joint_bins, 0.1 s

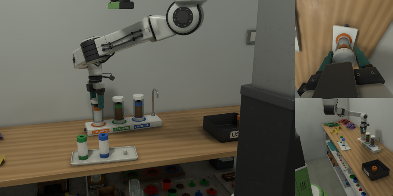R joints -47 71 96 56 -78 -75 -111, 900 139 149, 0 0 -100, 99 16 0, 67. Torso joints 589. Base. Camera -515 594 613, 85 -45 -28, -47 -88 -2

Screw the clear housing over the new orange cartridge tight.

128 128 128 128 128 128 128 73 128 128 128 128
